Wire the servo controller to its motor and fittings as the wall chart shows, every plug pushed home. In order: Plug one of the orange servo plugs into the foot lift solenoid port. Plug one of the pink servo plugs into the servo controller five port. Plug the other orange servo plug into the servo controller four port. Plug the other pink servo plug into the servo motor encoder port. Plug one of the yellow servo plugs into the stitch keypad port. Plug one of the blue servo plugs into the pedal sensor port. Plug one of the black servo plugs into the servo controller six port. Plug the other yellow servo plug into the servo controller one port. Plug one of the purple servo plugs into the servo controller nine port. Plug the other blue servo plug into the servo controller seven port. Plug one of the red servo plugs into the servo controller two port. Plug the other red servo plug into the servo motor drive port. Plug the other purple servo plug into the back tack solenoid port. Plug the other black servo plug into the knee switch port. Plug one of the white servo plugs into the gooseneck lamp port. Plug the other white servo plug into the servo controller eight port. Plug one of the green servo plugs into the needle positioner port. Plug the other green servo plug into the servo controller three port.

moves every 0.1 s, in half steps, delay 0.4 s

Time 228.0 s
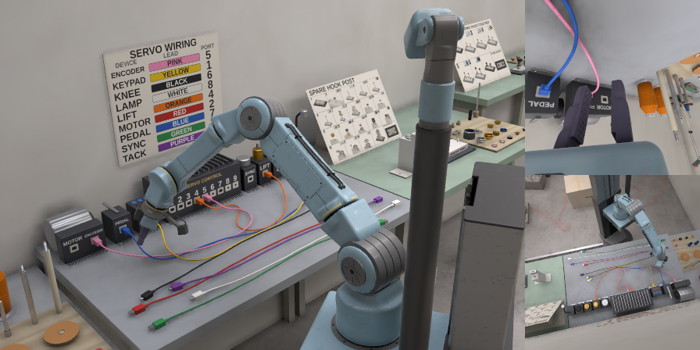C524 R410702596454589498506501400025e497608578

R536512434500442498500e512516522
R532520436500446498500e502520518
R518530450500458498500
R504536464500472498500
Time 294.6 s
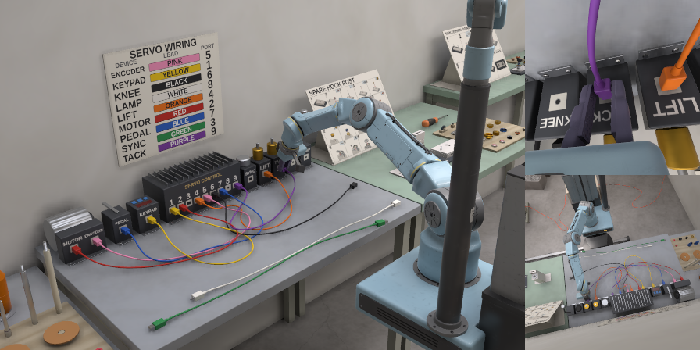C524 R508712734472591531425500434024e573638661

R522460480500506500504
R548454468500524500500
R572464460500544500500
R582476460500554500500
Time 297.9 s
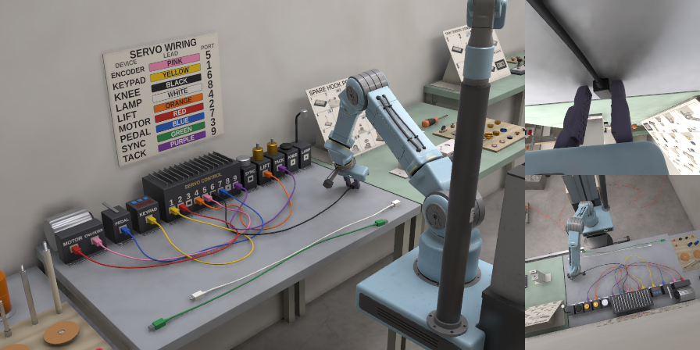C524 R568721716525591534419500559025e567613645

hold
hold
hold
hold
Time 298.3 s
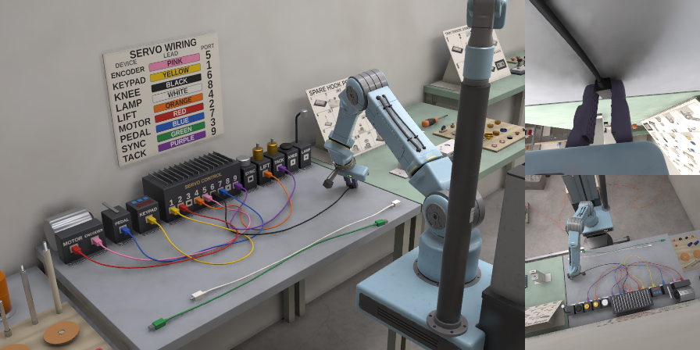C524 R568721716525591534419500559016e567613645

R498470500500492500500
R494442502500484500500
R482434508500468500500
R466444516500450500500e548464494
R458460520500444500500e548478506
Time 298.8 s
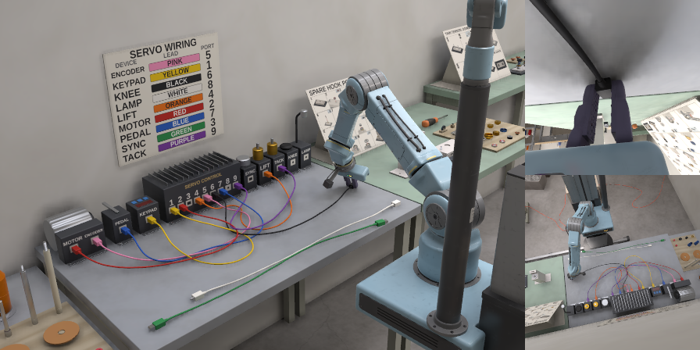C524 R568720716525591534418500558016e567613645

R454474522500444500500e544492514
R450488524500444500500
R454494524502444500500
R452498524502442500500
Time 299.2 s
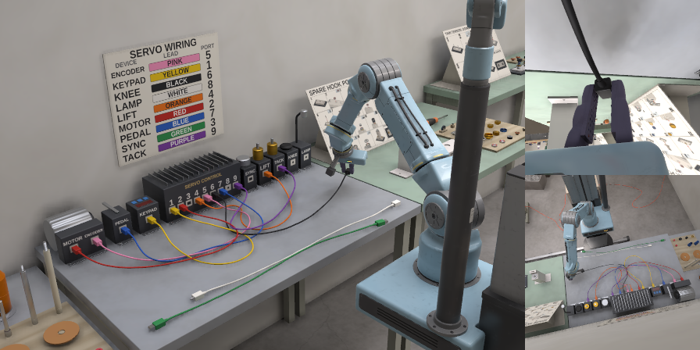C524 R564708718516591539407500537017e575605642

R452500524500442500500
R452500526500442500500
R450502526500444502500
R440504532500446500500
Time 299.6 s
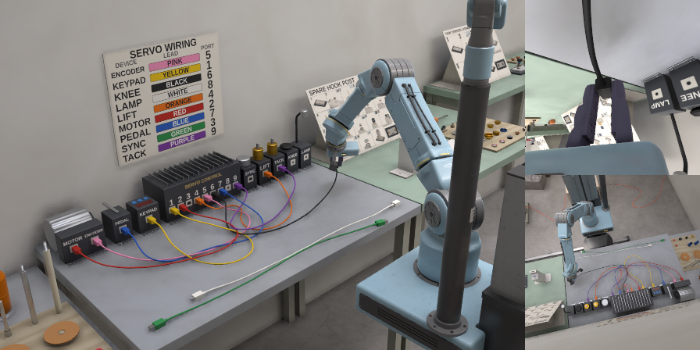C524 R552704724496590542401501490016e584605646

R434508538500450500500
R434522538500468500500
R442534538
R454534532
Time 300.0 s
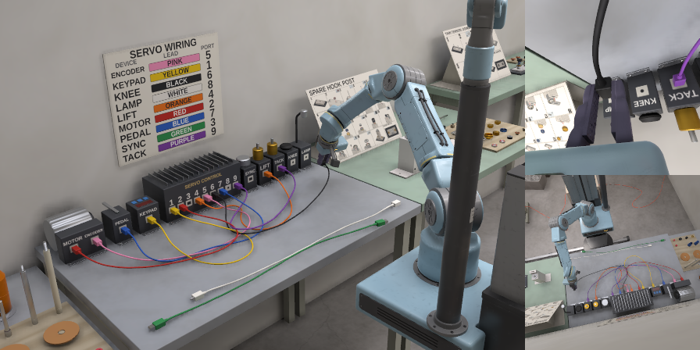C524 R541704729478591537414500449016e594613655

R472528526500500500500
R488514514
hold
hold
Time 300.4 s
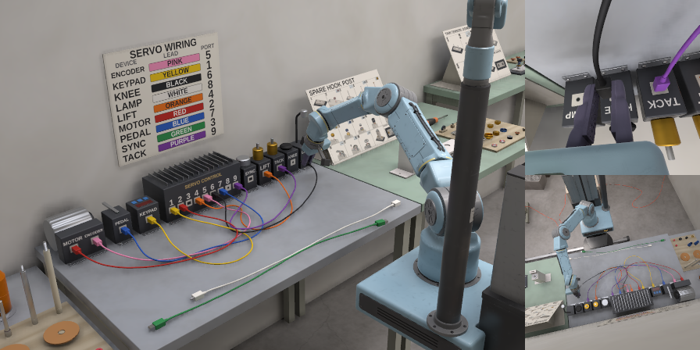C524 R528709738472591531426500433016e591629663

hold
R498500502512500510500e524492504
R498496502522500520500
R500494502524500522500
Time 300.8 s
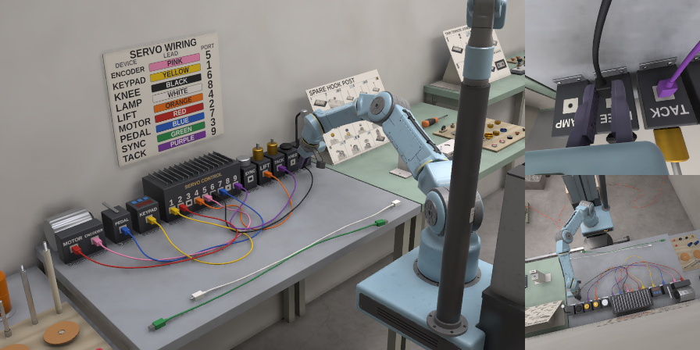C524 R525712741472591531426500433016e587636665

R496496500524500522500
R496498500526500522500
R498496500524500522500
R498494500514500514500
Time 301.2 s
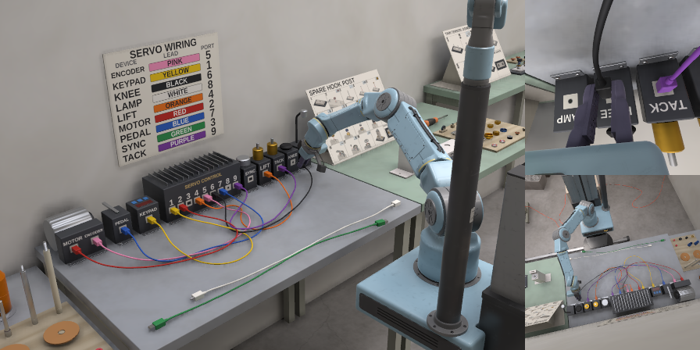C524 R525712741464584541425500433016e591634665

hold
R498500504
R494502508
R492502510
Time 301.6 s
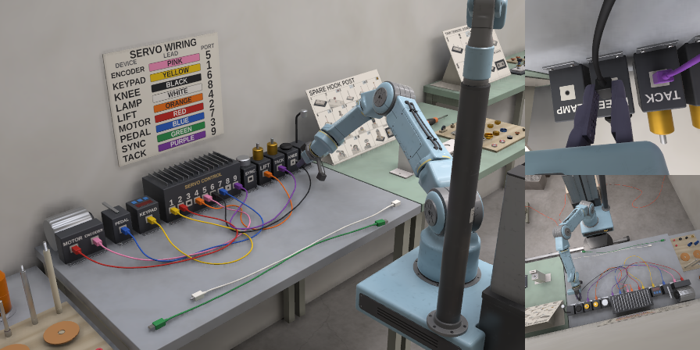C524 R524711741452569554425500434016e589627662

R490500512
R488498512
R488500514
R486500514502500502500
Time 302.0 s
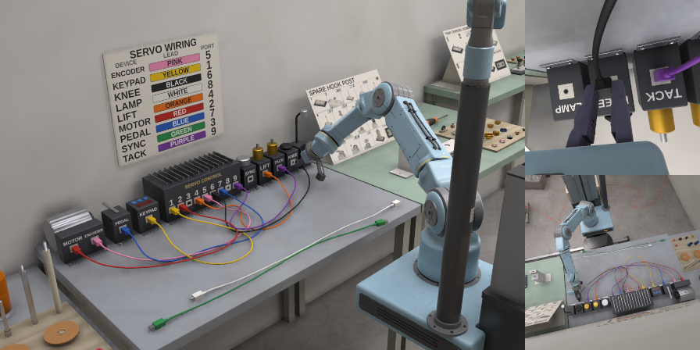C524 R524711742452568555425500434016e588627662

R484500518504500504500
R478498524
R476498526506500504500
R476496526
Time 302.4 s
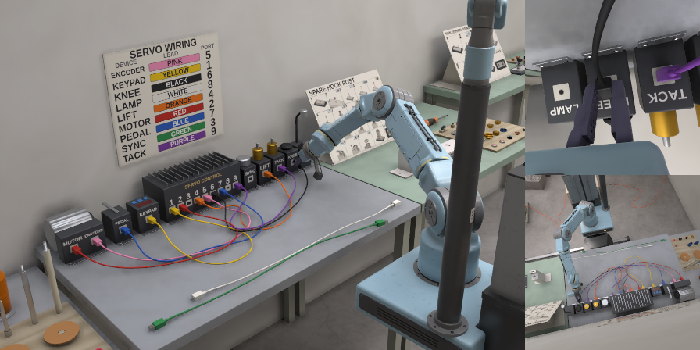C524 R522711744452568555425500434016e589630663

hold
hold
hold
hold
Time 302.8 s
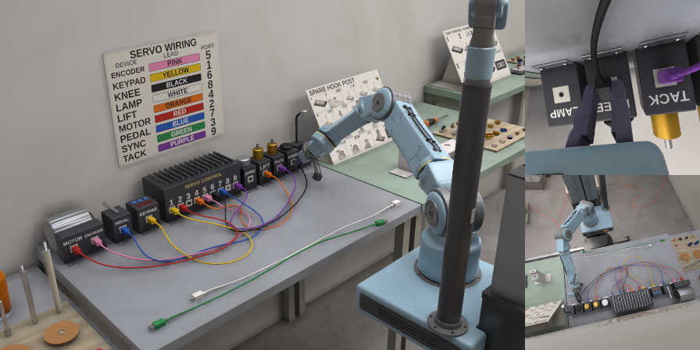C524 R521712745452568556424500435016e588632664

R492494510502498502500
R502498496498502500500
R518500480490512492500
R532500462478522482500
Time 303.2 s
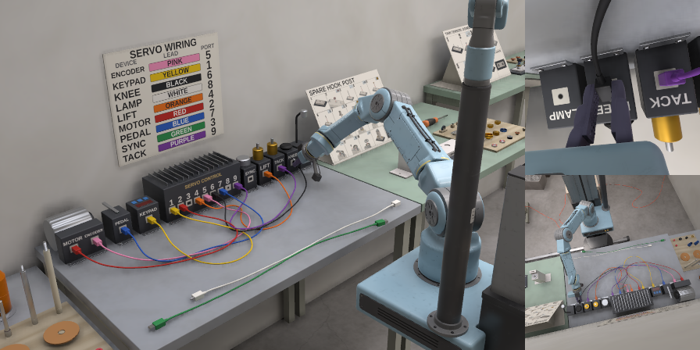C524 R521712745452567556424500435016e587632664

R536494458470532478500
R534500458462538476500
R530506458456540478500e486498496
R528510460454540480500e488512502
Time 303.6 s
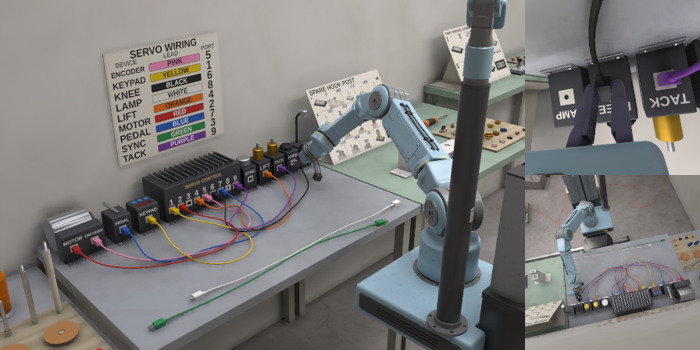C524 R523712742458572554420499439016e586629662

R528520458454540484500e486522506
R524528456456538488500e488530510
R520534472470526492500
R510536486486510496510
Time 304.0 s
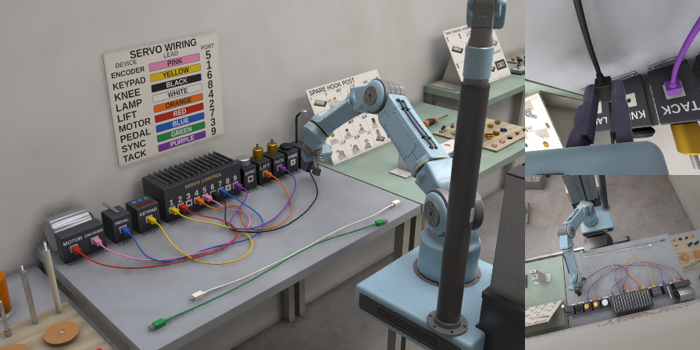C524 R530712734481589542408499461016e581623658

R504524494496502498509
R502508498498502500500
hold
R500496498502500500500
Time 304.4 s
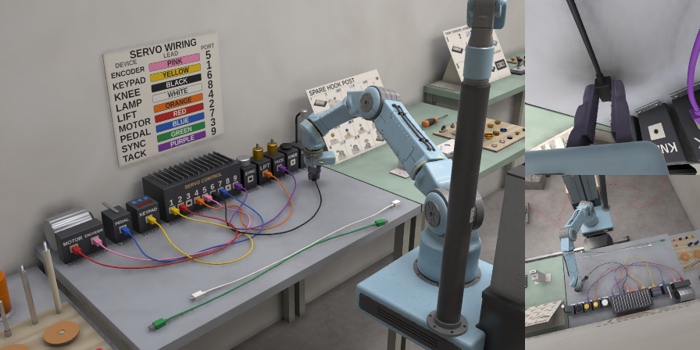C524 R535719726497599516401500487016e579629660

R498474490514500502500
R498452484526500504500
R498448476536500504500
R502460474538502504500
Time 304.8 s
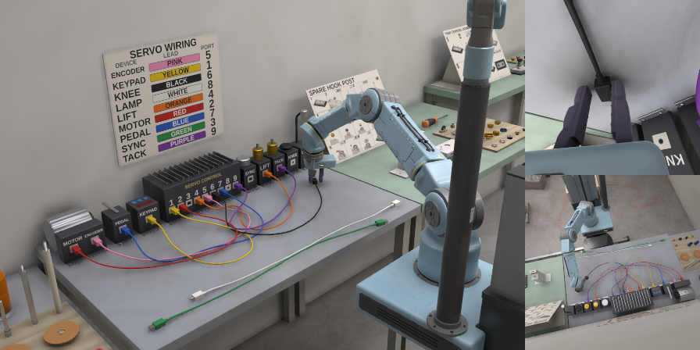C524 R535721726498599515401500487025e579631661

R500476482524502504500
R500490494510500502500
R502500502
hold
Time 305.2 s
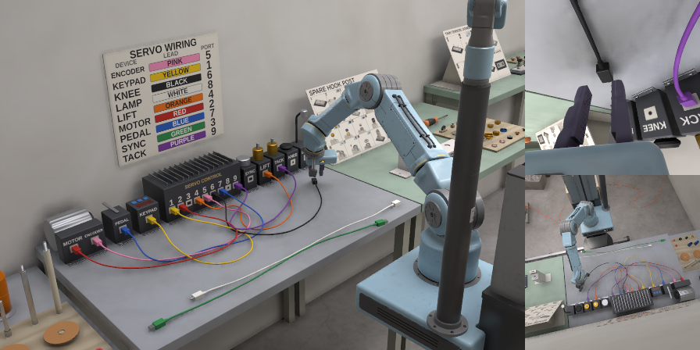C524 R535713722496595532401500487025e577617653

R500504502
R498530514498498500500
R498552524
R498554526500498500500
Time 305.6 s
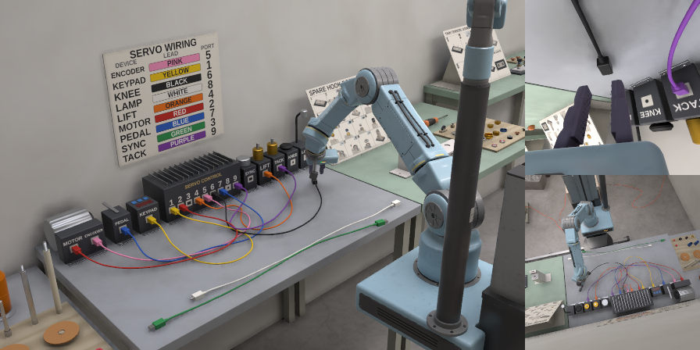C524 R535710720495590543401500488025e574611647

R498538518
R500518510
R500506504
hold
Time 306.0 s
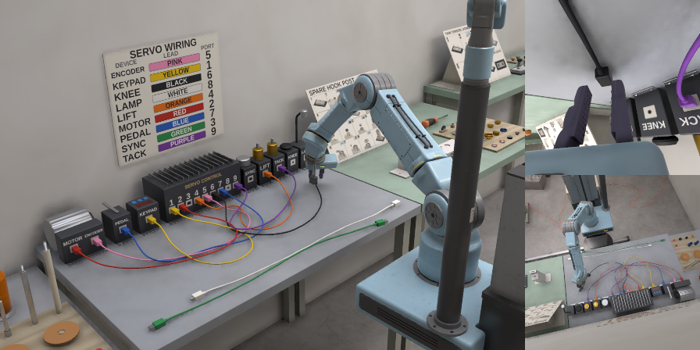C524 R535717723494591542401500487025e573616650

R500500498500500498475
R500500500
hold
hold
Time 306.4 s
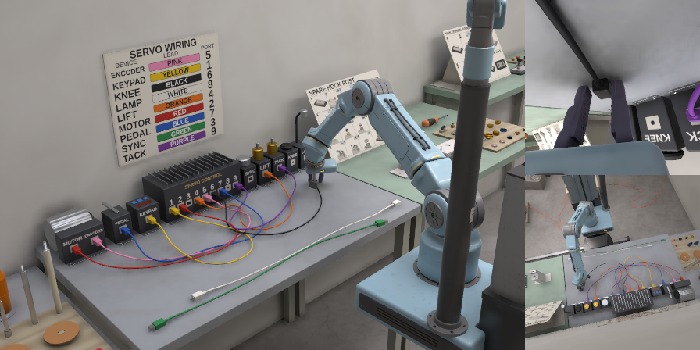C524 R535721725494591542401500486025e572621653

hold
hold
hold
hold
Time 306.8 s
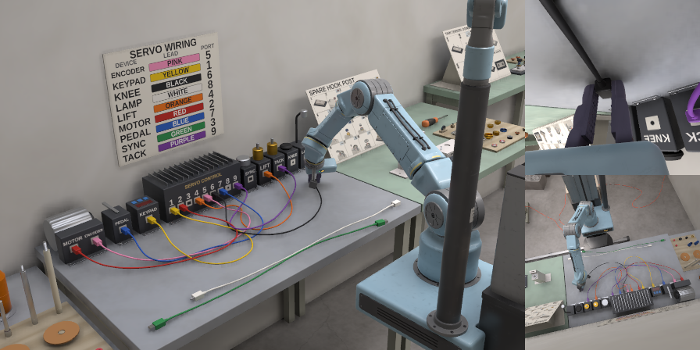C524 R535721725495591542401501486017e571621652

R500476502500494500500
R498454504500484500500
R494452512500468500500
R488470520500454500500
R486484528500448502500
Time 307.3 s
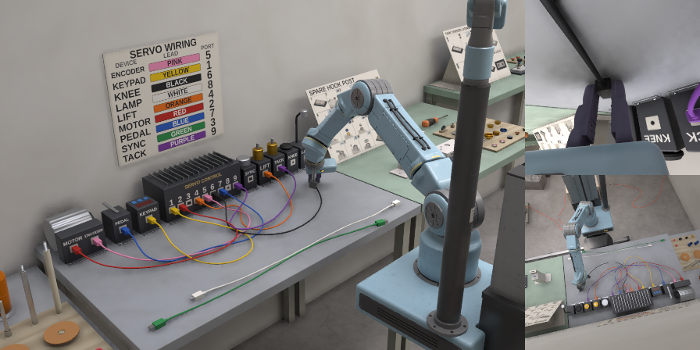C524 R535721725495591542401501486016e571621652

R482492532500446502500
R478498540502454502500
R474502546502466500500
R472504540500480500500
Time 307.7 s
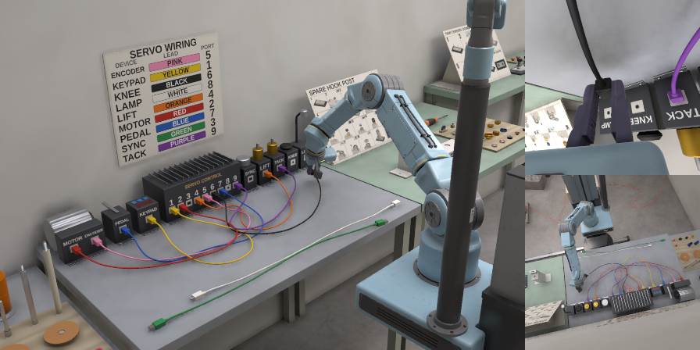C524 R533712728486591540406501465016e581618655

R474506530
R484502516
hold
hold
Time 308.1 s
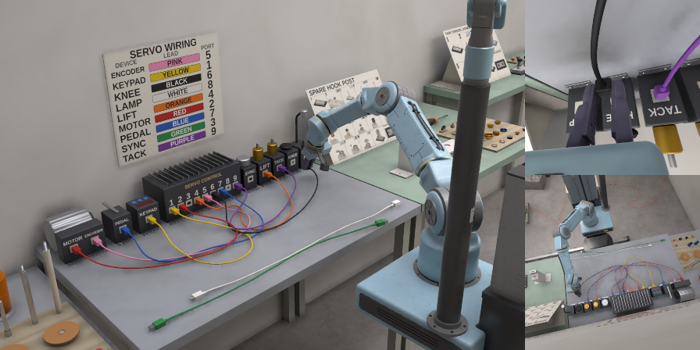C524 R529711735473590534422500438016e590629663

R500500500
hold
hold
R492500508502500500500
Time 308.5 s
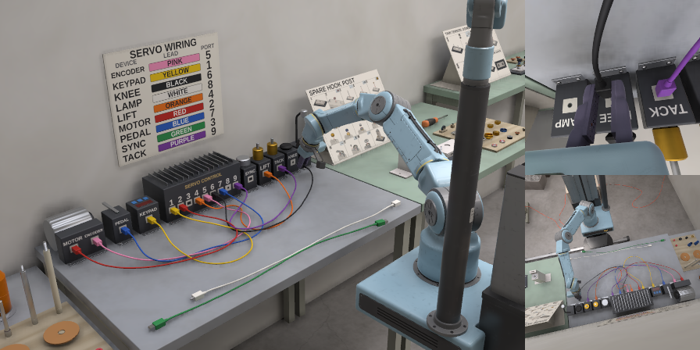C524 R525712740471590532426500433016e588636665

R486500514
R486502514
R490500512
R490500512
R488500512
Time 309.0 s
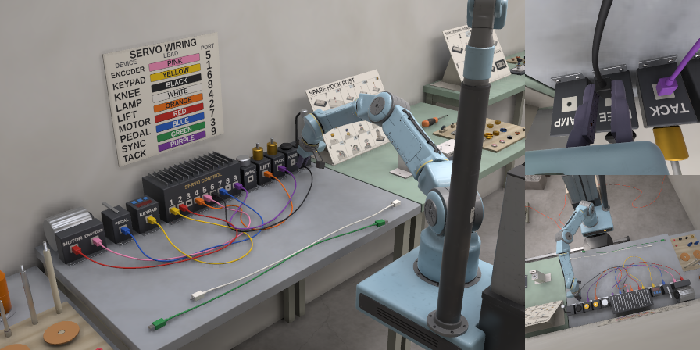C524 R524712742471590533426500433016e587636665

R486500516502500502500
R484500518504500504500
R482500522506500504500
R482500522506500504500
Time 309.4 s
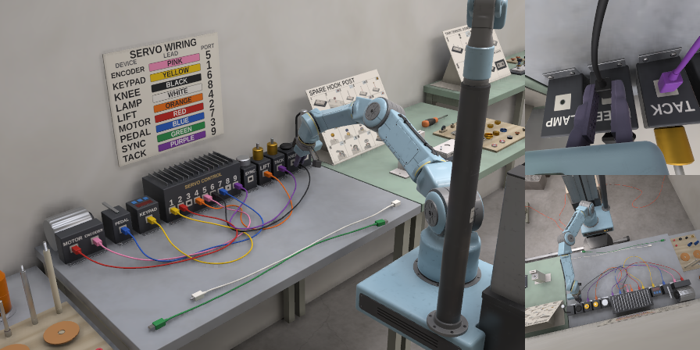C524 R522712744471590532426500433016e584641666

hold
R482500520
hold
hold
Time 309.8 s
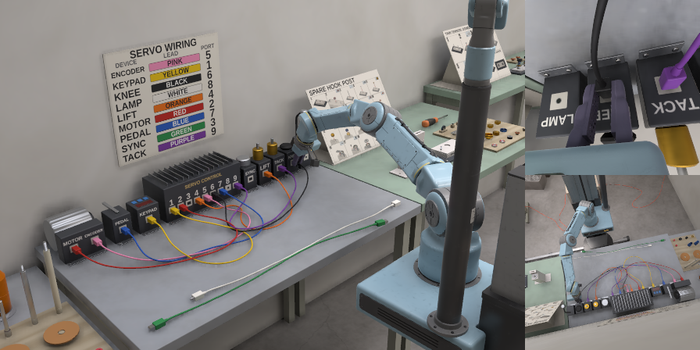C524 R520712746471590532425500434016e581644666

R492500510504500502500
R500500500502500500500
R502500498500500500500
R502500498500500500510
R500500498500500500505
hold
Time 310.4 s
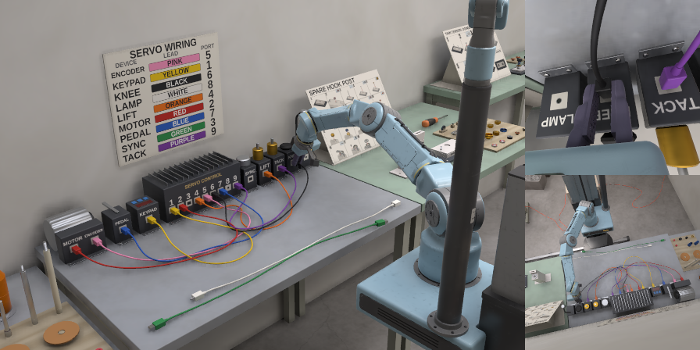C524 R520712746472590532425500434016e581644666

hold
R502496498
R510478488e520474500
R518460476500504500504
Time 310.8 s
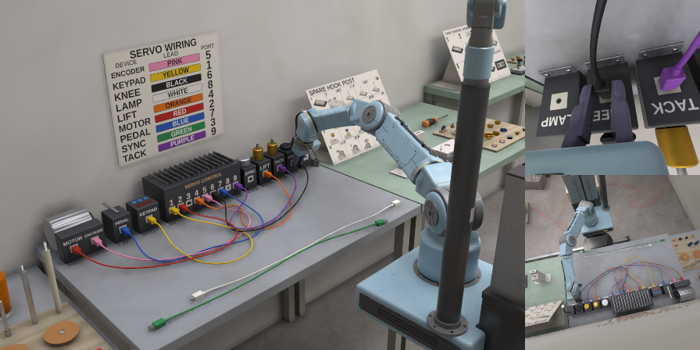C524 R520712745472590532425500434024e581643666

R534458462500514502500
R546468448500524502500
R556478440500530500500
R562488432502538500500
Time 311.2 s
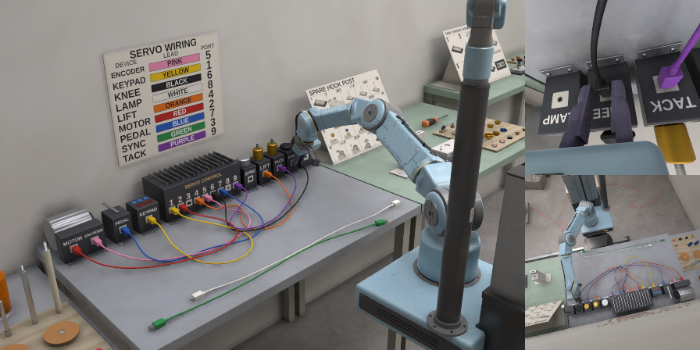C524 R521710744472590532425500434021e583640665

R570496428502546500500
R574498424502552502500
R574500424502554502500
R572502424500556500500
